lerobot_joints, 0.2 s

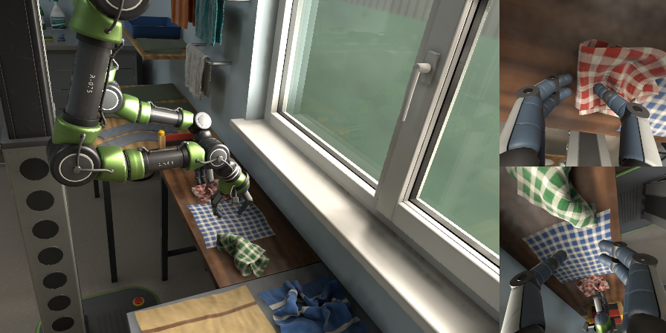R joints -5 -23 113 -6 -49 -155, 386 -184 119, 4 17 -99, -97 25 0, 47, tips 0 -33 146, 12 32 147, -12 31 147. L joints -2 -4 80 42 -74 87, 421 139 18, 0 0 -100, 12 -99 0, 31, tips 0 25 146, 12 -23 147, -12 -24 147. Torso joints 779. Base. Camera -38 -1076 822, 41 77 -48, 90 -42 10
{"right_j1.pos": -4.5, "right_j2.pos": -23.2, "right_j3.pos": 112.5, "right_j4.pos": -6.4, "right_j5.pos": -48.9, "right_j6.pos": -155.1, "right_grip.pos": 37, "right_thumb_x.pos": 0.0, "right_thumb_y.pos": -32.7, "right_thumb_z.pos": 145.5, "right_index_x.pos": 11.5, "right_index_y.pos": 31.6, "right_index_z.pos": 146.5, "right_middle_x.pos": -11.5, "right_middle_y.pos": 31.3, "right_middle_z.pos": 146.6, "left_j1.pos": -1.8, "left_j2.pos": -4.1, "left_j3.pos": 79.6, "left_j4.pos": 41.8, "left_j5.pos": -73.7, "left_j6.pos": 86.9, "left_grip.pos": 25, "left_thumb_x.pos": 0.0, "left_thumb_y.pos": 24.6, "left_thumb_z.pos": 145.5, "left_index_x.pos": 11.5, "left_index_y.pos": -23.4, "left_index_z.pos": 147.0, "left_middle_x.pos": -11.5, "left_middle_y.pos": -23.7, "left_middle_z.pos": 147.2, "t1.pos": 778.9, "forward.pos": 0.0, "left.pos": 0.0, "turn_left.pos": 0.0}

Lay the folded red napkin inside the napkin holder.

{"right_j1.pos": -4.5, "right_j2.pos": -23.2, "right_j3.pos": 112.5, "right_j4.pos": -6.4, "right_j5.pos": -48.9, "right_j6.pos": -155.1, "right_grip.pos": 38, "right_thumb_x.pos": 0.0, "right_thumb_y.pos": -32.5, "right_thumb_z.pos": 145.2, "right_index_x.pos": 11.5, "right_index_y.pos": 31.7, "right_index_z.pos": 146.5, "right_middle_x.pos": -11.5, "right_middle_y.pos": 31.1, "right_middle_z.pos": 146.5, "left_j1.pos": -1.9, "left_j2.pos": -4.0, "left_j3.pos": 79.1, "left_j4.pos": 41.8, "left_j5.pos": -73.4, "left_j6.pos": 86.7, "left_grip.pos": 25, "left_thumb_x.pos": 0.0, "left_thumb_y.pos": 24.9, "left_thumb_z.pos": 145.6, "left_index_x.pos": 11.5, "left_index_y.pos": -23.3, "left_index_z.pos": 147.1, "left_middle_x.pos": -11.5, "left_middle_y.pos": -23.7, "left_middle_z.pos": 146.2, "t1.pos": 778.8, "forward.pos": 0.1, "left.pos": -0.1, "turn_left.pos": 0.0}
